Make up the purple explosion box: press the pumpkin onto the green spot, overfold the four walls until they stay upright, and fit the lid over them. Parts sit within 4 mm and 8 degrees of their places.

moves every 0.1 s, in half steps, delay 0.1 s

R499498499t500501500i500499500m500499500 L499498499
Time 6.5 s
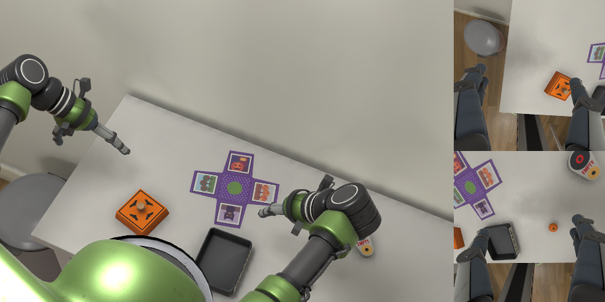C557 R544833421495598517587512453126t500425646i512574647m488574647e507767337 L438833472516598508594488469126t500575645i512426647m488426647e393768390

R503510486502502496500t500509500i500491500m500491500
R508526468503506492500t500512500i500488500m500488500
R514548444505510485500t500511499i500489499m500489499
R517564427507514478500t500510499i500490499m500490499
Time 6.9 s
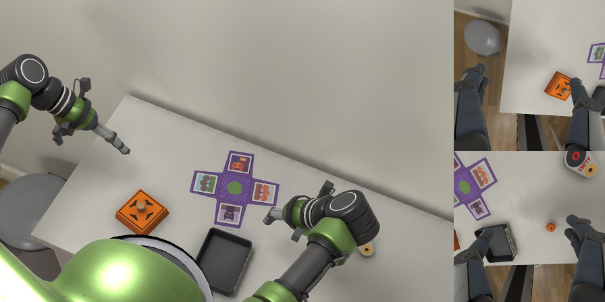C557 R545836418499598518587510451111t500435646i512563647m488563647e506768335 L438834473516598508594488470126t500575645i512426647m488426647e393768390

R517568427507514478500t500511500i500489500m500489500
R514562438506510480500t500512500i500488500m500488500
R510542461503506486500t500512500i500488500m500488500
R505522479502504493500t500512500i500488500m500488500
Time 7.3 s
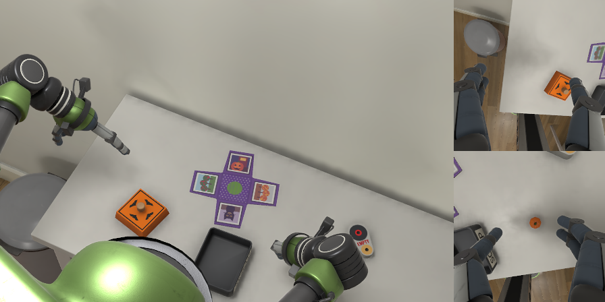C557 R548849405513597521583501445080t500451645i512548647m488548647e498772324 L438833472516598508594488470126t500575645i512426647m488426647e393768390

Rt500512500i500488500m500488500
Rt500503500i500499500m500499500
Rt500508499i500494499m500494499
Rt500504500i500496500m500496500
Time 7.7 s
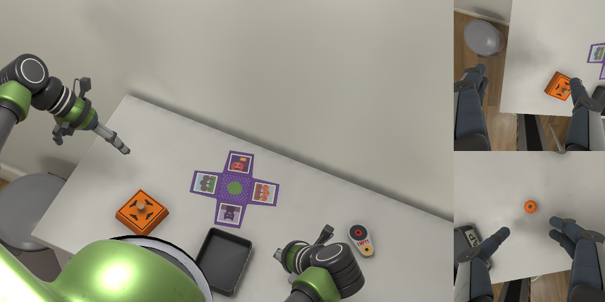C557 R549850405514597521583500444063t500460645i512540647m488540647e497772323 L438833473516598508594488470126t500575645i512426647m488426647e393768390

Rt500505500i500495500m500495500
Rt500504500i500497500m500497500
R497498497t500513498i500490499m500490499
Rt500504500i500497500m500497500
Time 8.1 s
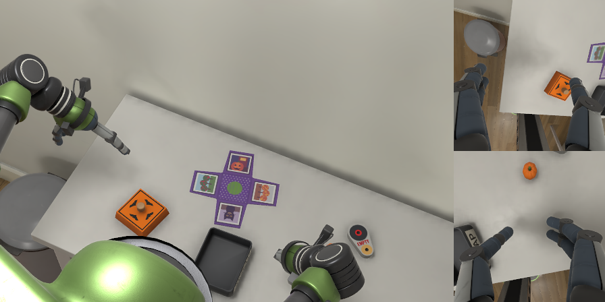C557 R549850405514597521583500444051t500466645i512534646m488534646e497772323 L438833472516598508594488470126t500575645i512426647m488426647e393768390

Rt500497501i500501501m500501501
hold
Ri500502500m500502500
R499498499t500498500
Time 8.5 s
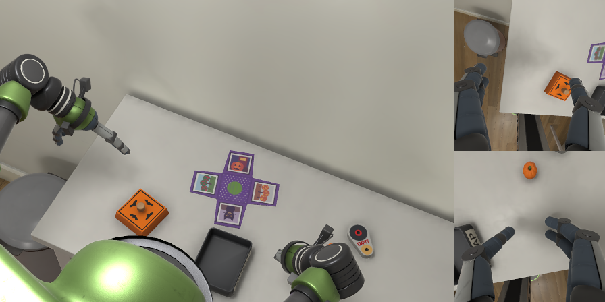C557 R548850405514597521583500444050t500466646i512533647m488533647e497772323 L438833472516598508594488470126t500575645i512426647m488426647e393768390

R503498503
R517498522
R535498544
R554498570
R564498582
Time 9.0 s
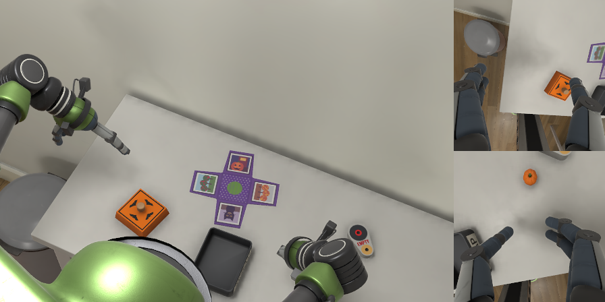C557 R551850408514597521583500444051t500465646i512533646m488533646e500771326 L438833472516598508594488470126t500575645i512426647m488426647e393768390

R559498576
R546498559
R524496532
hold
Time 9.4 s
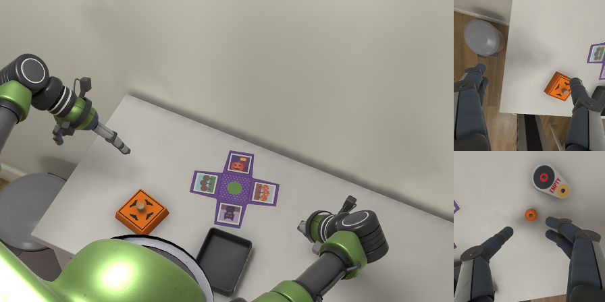C557 R562850422514597521583500444051t500465646i512533646m488533646e514763341 L438834473515598508594488470126t500575645i512426647m488426647e393768390

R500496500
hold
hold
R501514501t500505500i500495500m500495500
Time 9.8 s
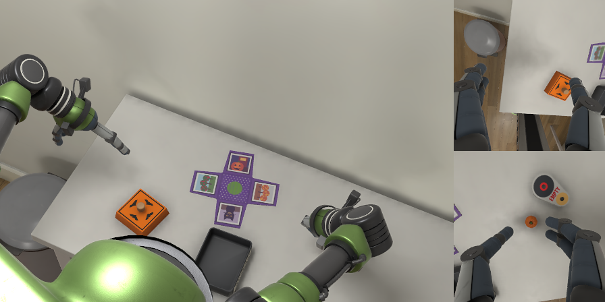C557 R563850423514597521583500444051t500465646i512533646m488533646e515762343 L438833472516598508594488470126t500575645i512426647m488426647e393768390

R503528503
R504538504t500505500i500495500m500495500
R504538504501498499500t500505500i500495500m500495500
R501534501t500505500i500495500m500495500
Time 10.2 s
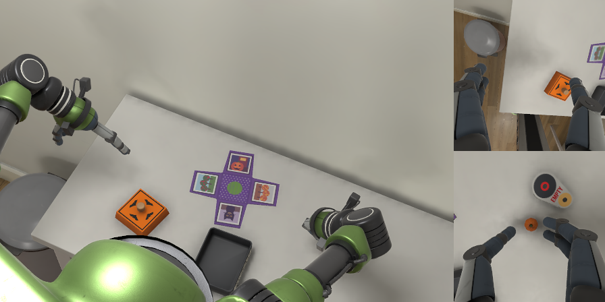C557 R564854424514597521583500444042t500470646i512529646m488529646e518760346 L438833473516598508594488470126t500575645i512426647m488426647e393768390

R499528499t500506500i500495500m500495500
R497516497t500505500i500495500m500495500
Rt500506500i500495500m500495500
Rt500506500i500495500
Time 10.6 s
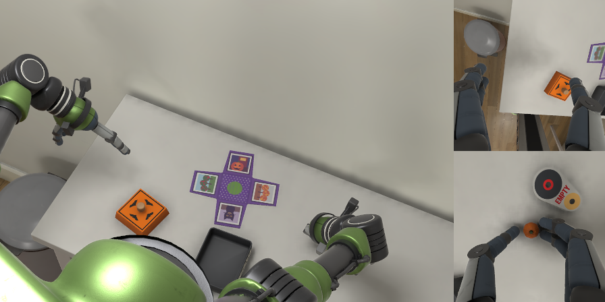C557 R564859425515596522583500445029t500476646i512523646m488523646e523755351 L438833472516598508594488470126t500575645i512426647m488426647e393768390

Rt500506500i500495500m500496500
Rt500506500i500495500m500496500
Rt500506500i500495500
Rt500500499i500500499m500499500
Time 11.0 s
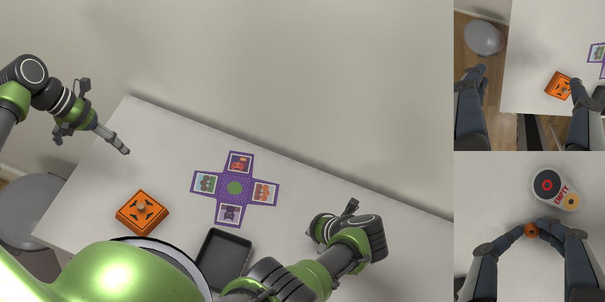C557 R564859425515596522583499445020t500483646i512518647m488522646e523754351 L438833472516598508594488469126t500575645i512426647m488426647e393768390

Rt500506497i500496498m500496499
Rt500511495i500492497m500492498
Rt500514494i500489496m500489497
Rm500488497
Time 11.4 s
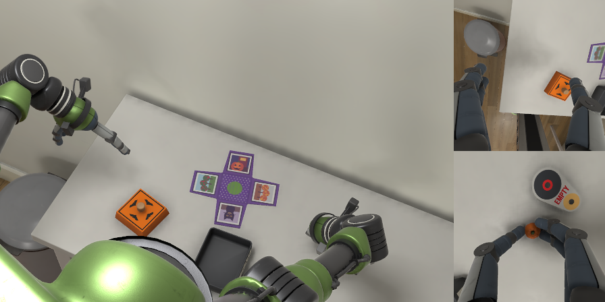C557 R564859425515596522583499445017t500486645i512517646m488522646e523754352 L438833472516598508594488470126t500575645i512426647m488426647e393768390

hold
Rt500511496i500489497
R493498498 Lt500496500i500504500m500504500
R483478502501498501500 L502492496t500488500i500512500m500512500
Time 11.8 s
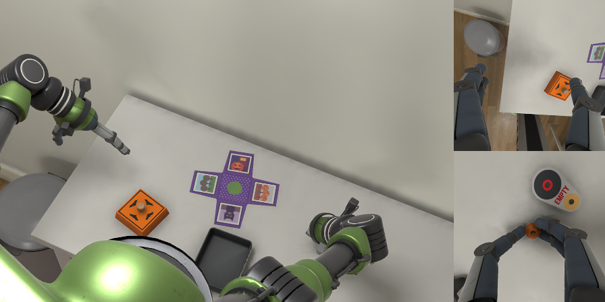C557 R564859425515596522583499445016t500486644i512517646m488522646e523754351 L438833472516598508594488470126t500574646i512427647m488427647e393768390

R469454507501494501500 L503486494499502499500t500488500i500512500m500512500
R451424512500490500500 L505476493496504498500t500489500i500511500m500511500
R437408514500488500500 L506470492494504497500t500489500i500511500m500511500
R423408519500484500500 L509464492494506497500t500489500i500511500m500511500
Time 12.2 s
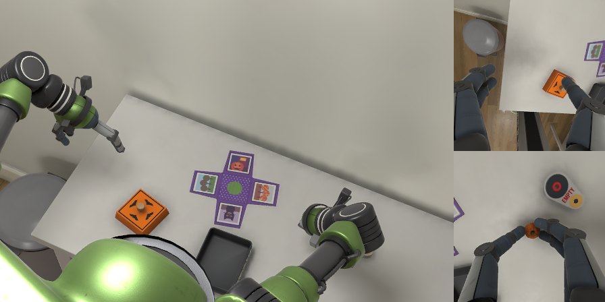C557 R559851427514596522586500448016t500486645i512516646m488521646e516761346 L439831472516598507594487468103t500561646i512441647m488441647e393768390

R414416525500482500500 L510460491493506495500t500489500i500511500m500511500
R405426530500480500500 L513456491493506495500t500489500i500511500m500511500
R401434534500478500500 L515454489492506497500t500489500i500511500m500511500
R398438534500478500500 L515454489492508497500t500489500i500511500m500511500
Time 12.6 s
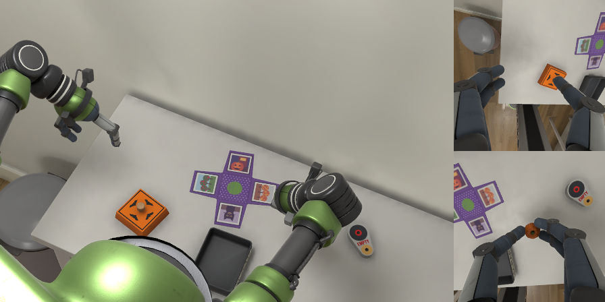C557 R543836432512596524591499458016t500486645i512516646m488521646e506766340 L441824470519598502592483466075t500547646i512455647m488455647e393768391

R397438532501478501500 L515454489492508497500t500489500i500512500m500512500
R397438532501478501500 L513452491493508495500t500488500i500512500m500512500
R398438531499478501500 L512454489493506495500t500488500i500512500m500512500
R398438531499478501500 L512456489493506495500t500487500i500513500m500513500
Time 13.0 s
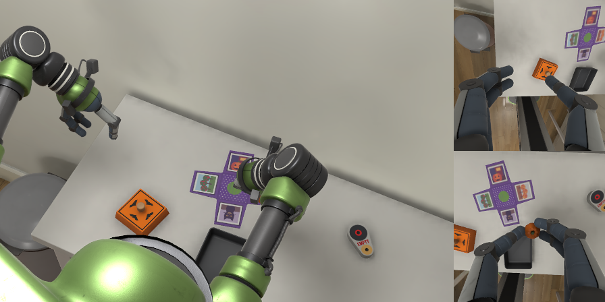C557 R524825438508596525596499471016t500486645i512516646m488521646e500767340 L444815469521598496590479462047t500532646i512469647m488469647e394767393

R400438533500478500500 L512458489492506497500t500487500i500513500m500513500
R398440534501476501500 L510462491493506498500t500496499i500502499m500502499
R401442531501478501500 L510468491494506497500t500491497i500507498m500507498
R415450526501480501500 L509476492t500495500i500504500m500504500
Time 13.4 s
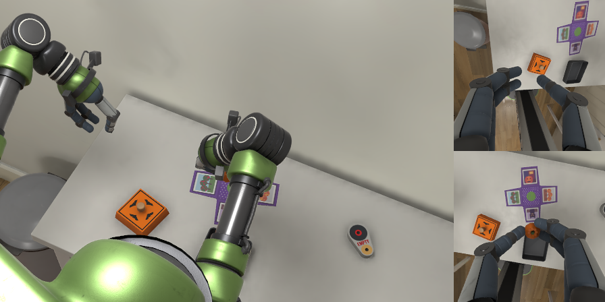C557 R506814444505596526599499485016t500486645i512516646m488521646e496767344 L446808467523597491588476460024t500521645i512479647m488479647e395766395

R434460520500486500500 L506480495497502497500
R461476511 Lt500501501i500501501m500501501
R481488503 L502494496t500492497i500507498m500507498
R496496498501498501500 Lt500499500i500502500m500502500
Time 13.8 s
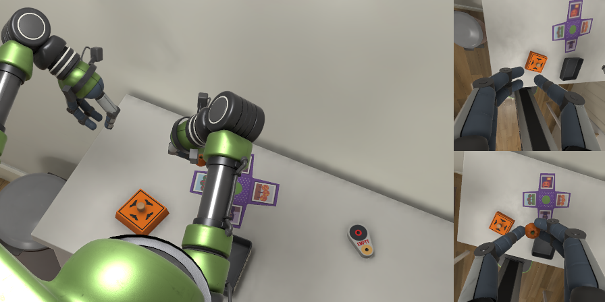C557 R495808448503597526600499493016t500486645i512516646m488521646e493765348 L447805466524597489587474459013t500515645i512485646m488485646e396765396

hold
L500498497
hold
Lt500501500
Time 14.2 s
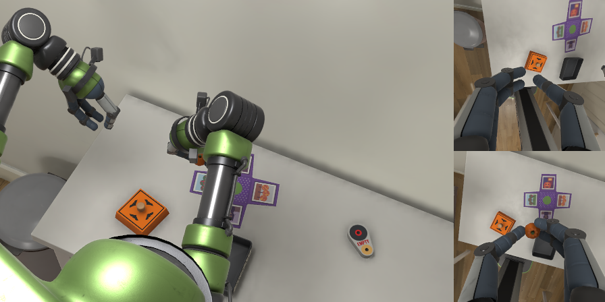C557 R495808448502596527600500493016t500486645i512516646m488521646e493765348 L447805466524597489588474459012t500515646i512486647m488486647e396765396

R501498499
R503498497 L499496496
hold
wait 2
B501500500
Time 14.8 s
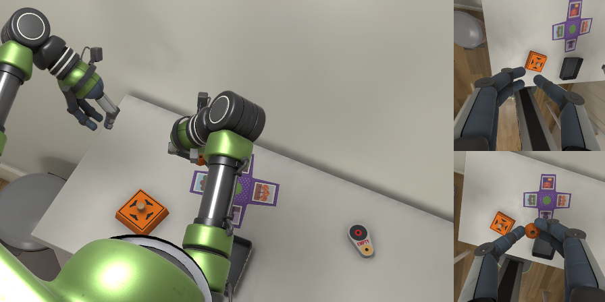C557 R495808448502596527600500493016t500486645i512516646m488521646e493765348 L447805466524597489588474459013t500515645i512486647m488486647e395765396

B507496500
B518491500
B530485500
R510504505499500501500 B537482500
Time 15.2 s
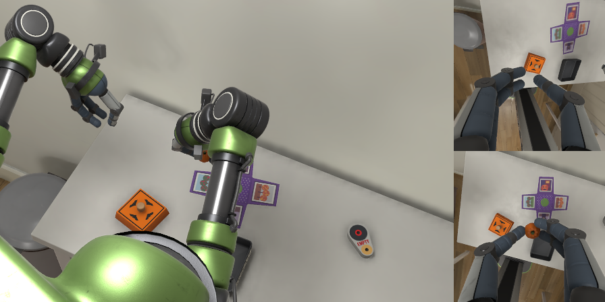C557 R498807451503596527600499493016t500486645i512516646m488521646e496765351 L450804469524596490587474459013t500515645i512486647m488486647e399765398

Rt500511496i500489496m500488496 B538481500
B534483500
B524488500
B511495500
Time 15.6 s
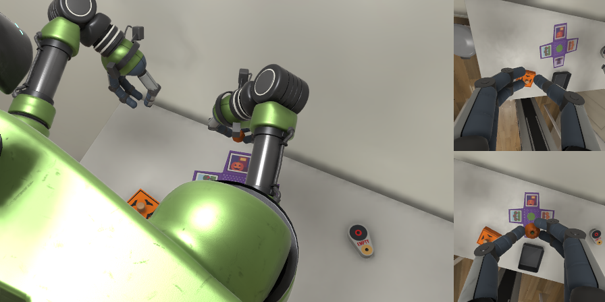C557 R516809464501597526600500493016t500485645i512516646m488521646e512765363 L468806482523597489588474459013t500515645i512486647m488486647e415765411

hold
hold
hold
hold
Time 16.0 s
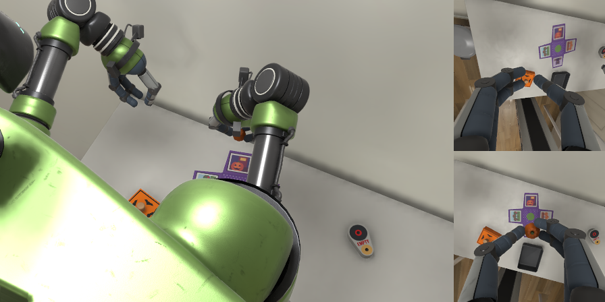C557 R513807462502596527600499494016t500485645i512516646m488521646e512765363 L465804480524596490587474459013t500515645i512486647m488486647e415766410

hold
hold
hold
hold
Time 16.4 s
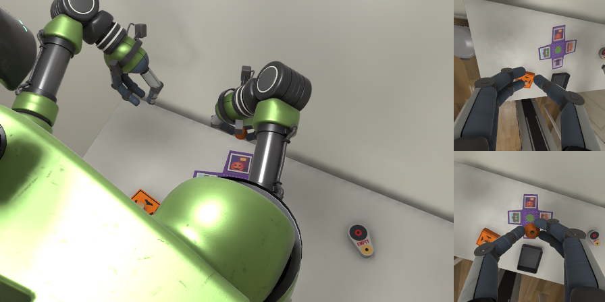C557 R515808464502597526600500493016t500485645i512516646m488521646e513765364 L467805482524597489588474459013t500515645i512486647m488486647e415765411

hold
hold
hold
hold
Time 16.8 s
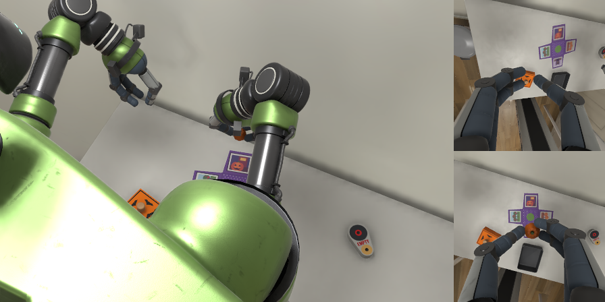C557 R514808463502596526600500493016t500485645i512516646m488521646e512765363 L466805481524597489587474459013t500515645i512486647m488486647e415765411

R503506500 L503504500
R500516497e501516501 L500516497e501516501
R499530496e501532501 L499530496e501532501
R497544494e501546501 L497546494e501546501
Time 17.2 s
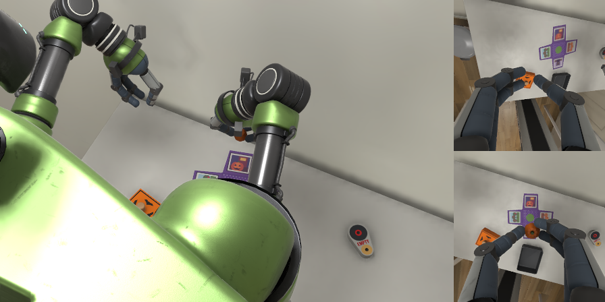C557 R515810463502597526600500493016t500485645i512516646m488521646e512766363 L467807481524597489588474459013t500515645i512486647m488486647e415766411

R500556497e501548501 L500556497e500548503
R500558497e501548501 L500558497e500548503
R501554499e501548504 L501554499e501548504
R501548499e501548504 L501548499e501548504
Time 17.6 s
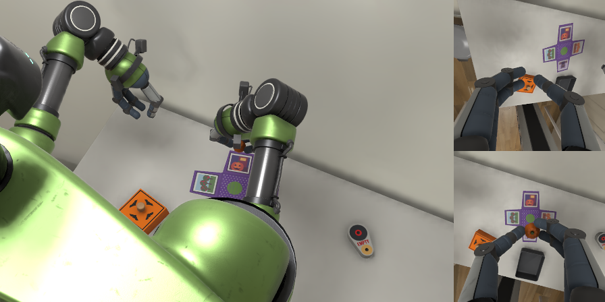C557 R514820463502597526600500493016t500485645i512516646m488521646e512774363 L466817481524597489588474459013t500515645i512486647m488486647e415775411

R500546497e501548504 L500546497e501548504
R500546497e501548504 L500544497e501548504
R500548497e500548503 L500546497e500548503
R499548499e501548504 L500548497e501548504
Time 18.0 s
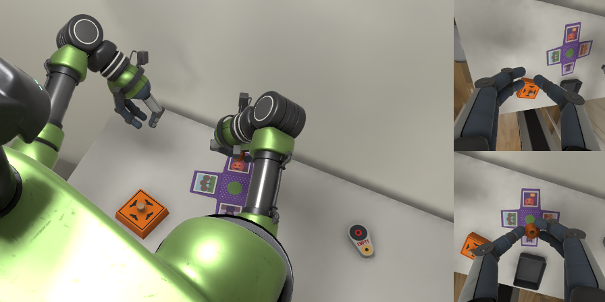C557 R515829463502597526600500493016t500485645i512516646m488521646e512783363 L466826481524597489588474459013t500515645i512486647m488486647e415784411

R499546499t500510497e501548504 L499548499e501548504
R499546499e501548504 L499548499e501548504
R500544497e500548503 L499544499e501548504
R500536497e501548504 L500536497e501548504
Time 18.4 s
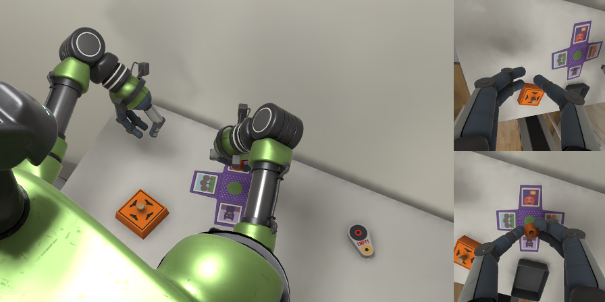C557 R514838463502597526600500493016t500484646i512515646m488520646e512792363 L466835481524597489588474459013t500515645i512486647m488486647e415793411

R500522497e501534504 L500522497e501534504
Rt500512495i500491496
hold
R500500497
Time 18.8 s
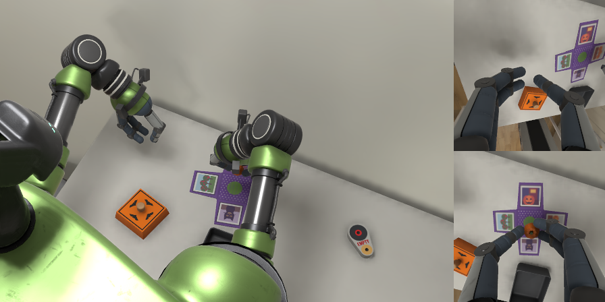C557 R514842463502597526600500493016t500484646i512515646m488520646e512799363 L466839481524597489588474459013t500515645i512486647m488486647e415799411

hold
hold
R499516499
R497532497 L500500497
R497552497 L499500496
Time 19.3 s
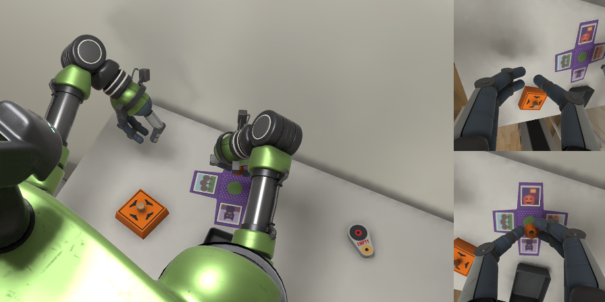C557 R514842463502596526600500493016t500485645i512515646m488520646e512799363 L466839481524597489588474459013t500515645i512486647m488486647e415799411

R497562497
R496558498 L499500496
R496544498
R497526497
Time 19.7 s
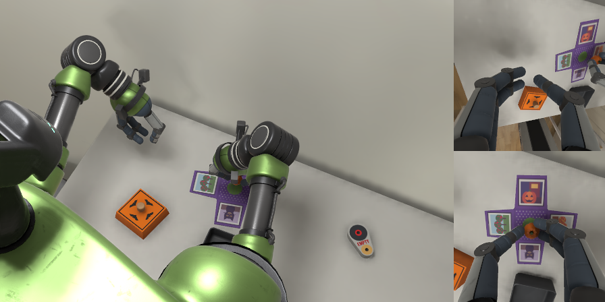C557 R514853463502597526600500493016t500485645i512515646m488520646e512799363 L466839481524597489588474459013t500515645i512486647m488486647e415800411

hold
hold
hold
R500504497
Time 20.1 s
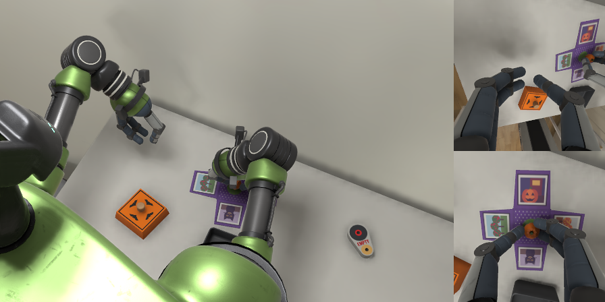C557 R514856463502597526600500493016t500485645i512515646m488520646e512799362 L466839481524597489588474459013t500515645i512486647m488486647e415800411

R500512500
R500514500
R500512500
R500512497
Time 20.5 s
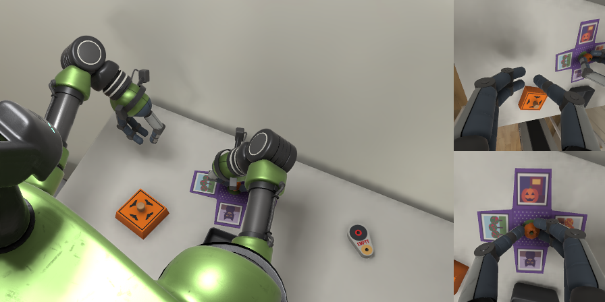C557 R514858463502597526600500493016t500485645i512515646m488520646e512799363 L466839481524597489588474459013t500515645i512486647m488486647e415800411

R500510497
R500508497
R500508497
hold
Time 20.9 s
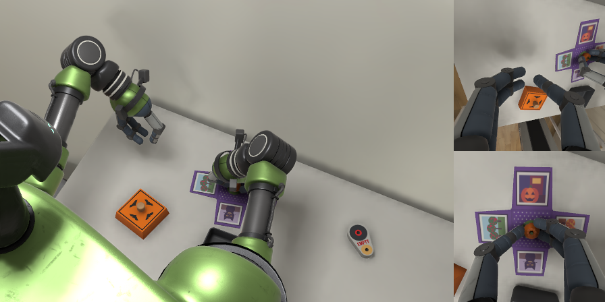C557 R514859463502596526600500493016t500485645i512515646m488520645e512799363 L466839481524597489587474459013t500515645i512486647m488486647e415799411

hold
R500504497
R500500497
R500494497
R500490497
R500486497
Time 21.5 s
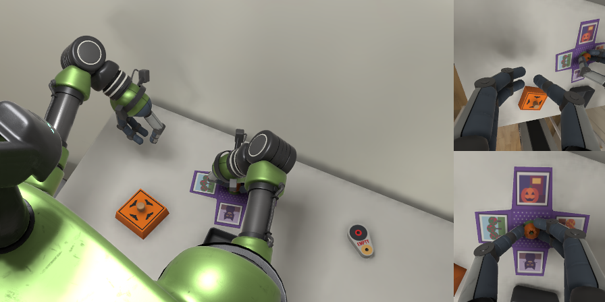C557 R514859463502597526600500493016t500485645i512515646m488520645e512799363 L466839481524597489588474459013t500515645i512486647m488486647e415800411

R500486497
hold
hold
hold
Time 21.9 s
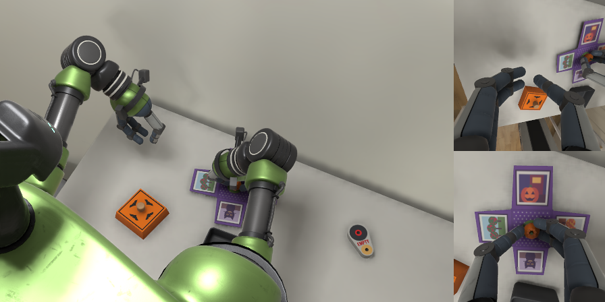C557 R514857463502597526600500493016t500485645i512515646m488520646e512799363 L466839481524597489588474459013t500515645i512486647m488486647e415800411

R493498498499506501500 L500502497
R485498498499512501500 L502504496
R476498498499520501500 L502506496499500501500
R470498497497524500500 L502506496
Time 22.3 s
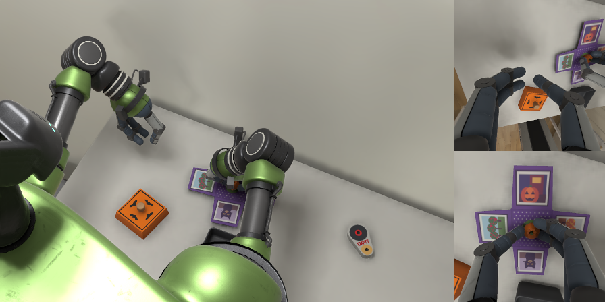C557 R511857463503597525599500487016t500485645i512515646m488520646e511800362 L466840480524597489588474459013t500515645i512486647m488486647e415800410

R468498497497526500500 L502508496
R466500499497526500500 L502508496
R472504499499522501500 L503508497
R479510498499516501500 L503506497
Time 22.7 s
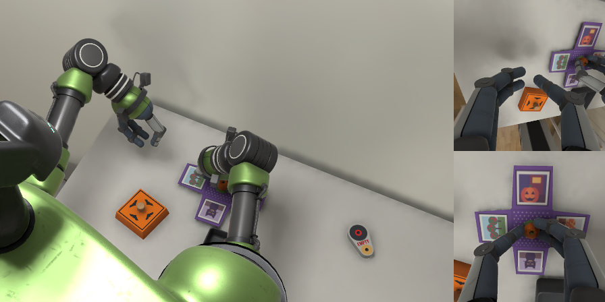C557 R506857463507597522596500472016t500485645i512515646m488520646e508801360 L467842480523597489588474459013t500515645i512486647m488486647e415800410

R489514497 L503506497
R496514496500504500500
R500510497 L502502496
L500500497500502500500
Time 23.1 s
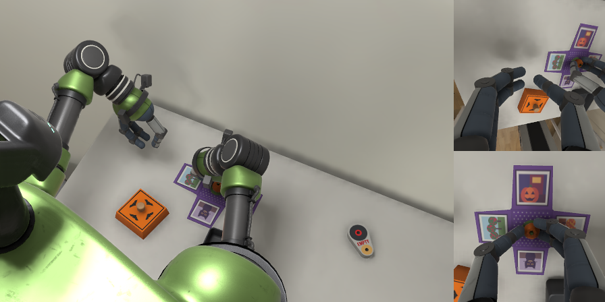C557 R504859463507597522595500468016t500485645i512515646m488520646e508801359 L467843480523597489588474459013t500515645i512486647m488486647e415800410

hold
hold
hold
hold
hold
